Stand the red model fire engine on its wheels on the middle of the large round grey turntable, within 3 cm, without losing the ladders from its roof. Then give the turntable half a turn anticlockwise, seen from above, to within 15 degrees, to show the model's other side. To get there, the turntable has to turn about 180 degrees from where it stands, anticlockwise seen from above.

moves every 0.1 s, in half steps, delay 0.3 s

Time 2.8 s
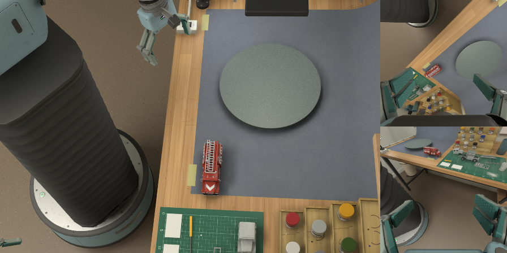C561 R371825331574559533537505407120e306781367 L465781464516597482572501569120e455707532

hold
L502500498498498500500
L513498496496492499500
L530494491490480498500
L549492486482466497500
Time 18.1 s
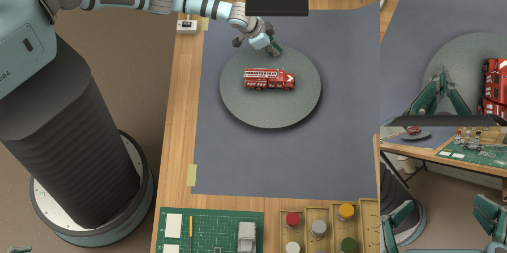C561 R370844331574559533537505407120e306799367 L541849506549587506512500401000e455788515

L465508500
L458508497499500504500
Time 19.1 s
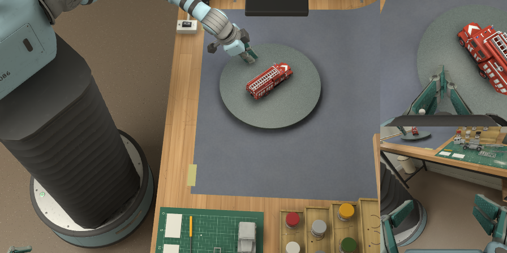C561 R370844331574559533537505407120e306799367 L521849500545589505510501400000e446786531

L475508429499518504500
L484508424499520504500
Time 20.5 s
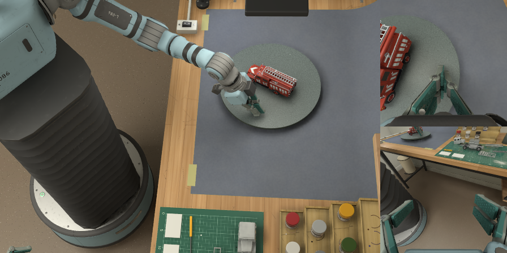C561 R370844331574559533537505407120e306799367 L525849450544589487471500404000e448802492

L529508499499500496500
L520508501
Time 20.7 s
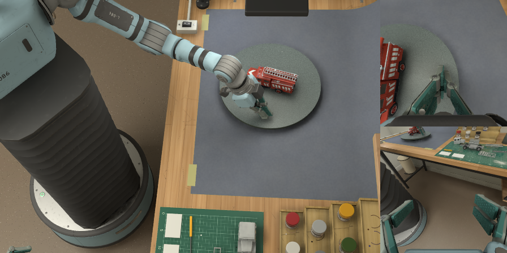C561 R370844331574559533537505407120e306799367 L529849449545588487471500404000e452799487

hold
L504508503
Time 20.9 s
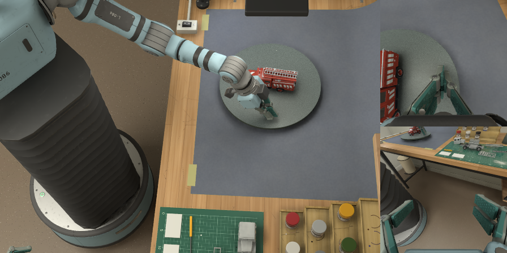C561 R370844331574559533537505407120e306799367 L533849448546588486471500404000e454796483

hold
hold
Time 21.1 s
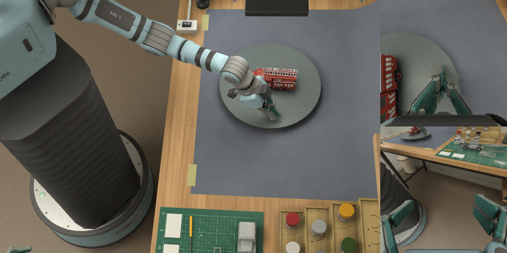C561 R370844331574559533537505407120e306799367 L535849447547587486471500404000e455795482

L501500504
L501490504
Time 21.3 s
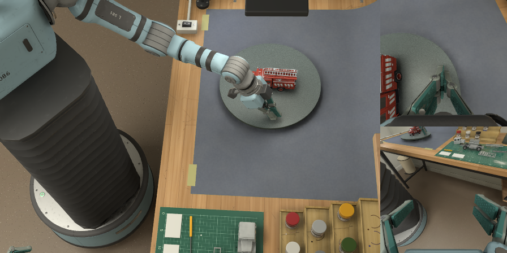C561 R370844331574559533537505407120e306799367 L535849447547587486471500404000e455794482

L502472502
L496454499500498500533
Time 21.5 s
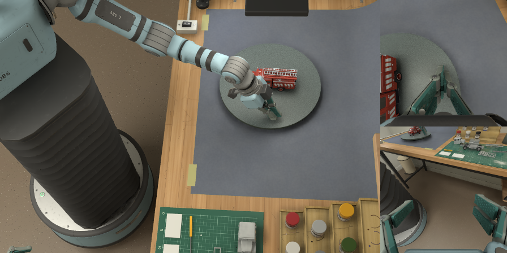C561 R370844331574559533537505407120e306799367 L535849447547587486471500404000e455794482

L483436493
L471424489500500500540
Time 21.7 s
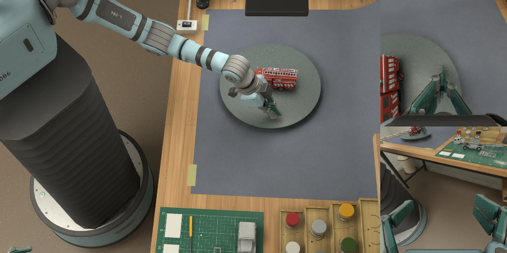C561 R371844331574559533537505407120e306799367 L536848448547587486471500404000e455795483

L461430488500502500540
L456442487500500502540
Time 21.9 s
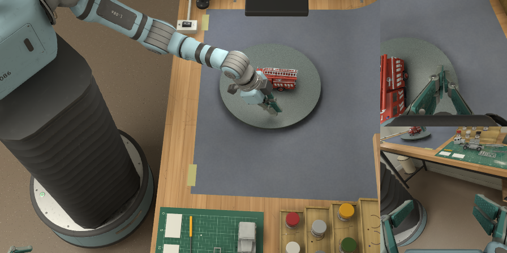C561 R371844331574559533537505407120e306799367 L535843448547587486472500404001e455795484

L463462488500500502525
L473476490
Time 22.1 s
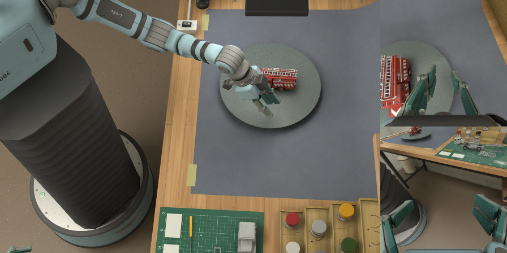C561 R370844331574559533537505407120e306799367 L531832447548587486472500404045e455795486

L487490494
hold
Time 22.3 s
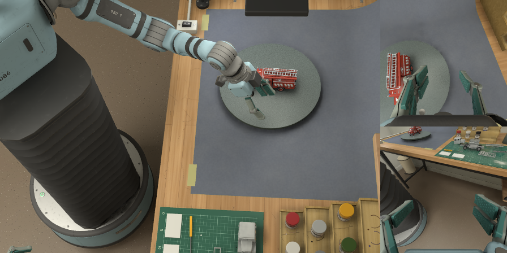C561 R370844331574559533537505407120e306799367 L526827445548587486472500404079e454796488

hold
hold
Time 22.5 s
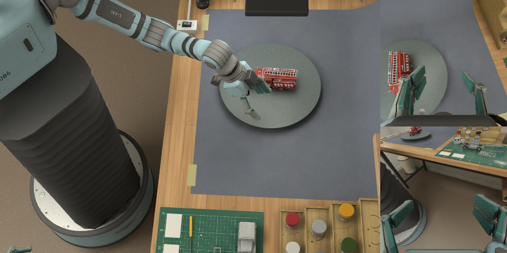C561 R371844331574559533537505407120e306799367 L524825444548587486472500404080e453797488

hold
hold
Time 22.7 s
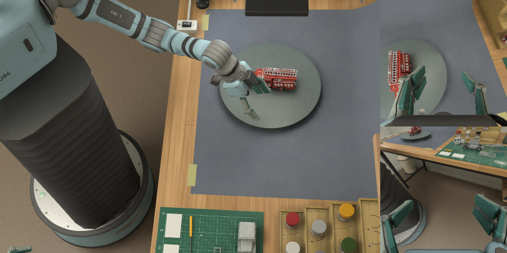C561 R371844331574559533537505407120e306799367 L524825444548587486472500404080e453797488

hold
hold
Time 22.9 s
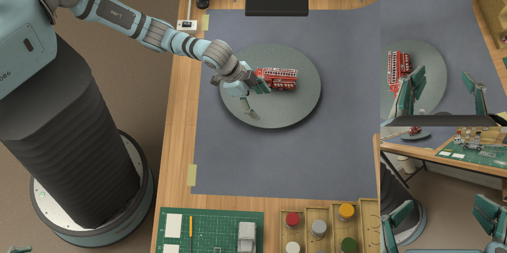C561 R371844331574559533537505407120e306799367 L524825444547587486472500404080e453797487

hold
hold
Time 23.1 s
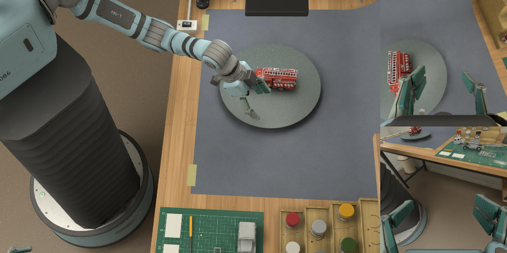C561 R371844331574559533537505407120e306799367 L524825444547587486471500404080e453797487

hold
hold
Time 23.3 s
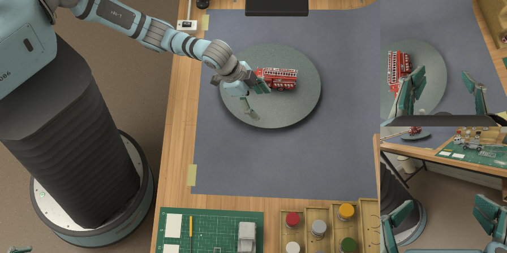C561 R371844331574559533537505407120e306799367 L524825444547587486471500404080e453797487

hold
hold
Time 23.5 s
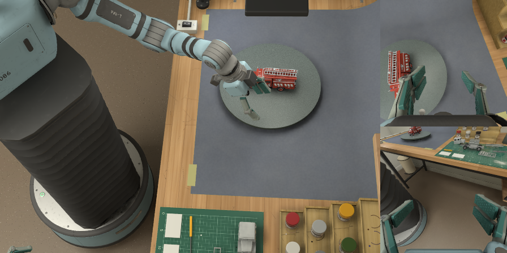C561 R371844331574559533537505407120e306799367 L524825444547587486471500404080e453797487

done
